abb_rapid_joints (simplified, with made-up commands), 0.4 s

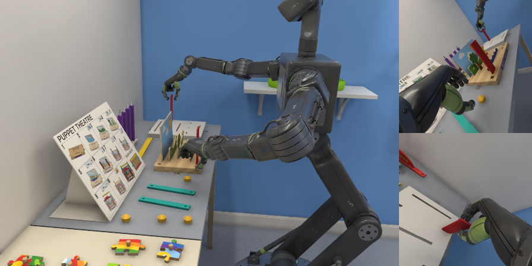R joints 72 54 -56 41 81 -59 -21, 613 -558 955, 0 0 -100, 100 0 0, 26, tips 15 26 124, 23 67 125, 7 67 125, -10 41 66, -21 39 59. L joints 58 74 -92 125 1 -5 63, 400 149 897, 31 -38 -87, -54 68 -49, 45, tips 15 -17 124, 21 -76 125, 4 -77 125, -12 -78 122, -27 -79 109. Torso joints 429. Base. Camera 263 1333 1413, 10 -94 -32, -99 -11 2
T_ROB_R: MoveAbsJ [72.1,54.4,-56.2,40.9,81.2,-59.0,-20.5], v10, fine, tool0;
T_ROB_R: g_MoveTo 26.1;
T_ROB_R: Set_thumb [15.1,25.8,124.4];
T_ROB_R: Set_index [23.2,66.6,125.2];
T_ROB_R: Set_middle [6.7,67.2,125.0];
T_ROB_R: Set_ring [-10.0,40.5,66.4];
T_ROB_R: Set_little [-21.3,38.9,59.5];
T_ROB_L: MoveAbsJ [57.9,74.3,-92.1,124.9,0.8,-4.7,63.2], v10, fine, tool0;
T_ROB_L: g_MoveTo 45.0;
T_ROB_L: Set_thumb [15.3,-16.6,124.2];
T_ROB_L: Set_index [21.0,-76.5,125.2];
T_ROB_L: Set_middle [4.1,-76.8,125.2];
T_ROB_L: Set_ring [-12.4,-77.7,121.7];
T_ROB_L: Set_little [-27.3,-79.1,109.1];
Set_torso [429.0];
Set_base [0.0,0.0,0.0];

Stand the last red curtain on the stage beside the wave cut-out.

T_ROB_R: g_MoveTo 10.7;
T_ROB_R: Set_thumb [15.2,33.7,124.4];
T_ROB_R: Set_index [24.0,58.9,125.2];
T_ROB_R: Set_middle [6.7,58.2,125.1];
T_ROB_R: Set_ring [-10.0,40.6,66.5];
T_ROB_R: Set_little [-21.1,38.9,59.5];
T_ROB_L: g_MoveTo 45.4;
T_ROB_L: Set_thumb [15.4,-16.3,124.2];
T_ROB_L: Set_index [20.9,-76.3,125.2];
T_ROB_L: Set_middle [4.1,-76.9,125.2];
T_ROB_L: Set_ring [-12.5,-77.7,121.7];
T_ROB_L: Set_little [-27.2,-79.2,109.4];
Set_base [-0.1,-0.1,0.0];
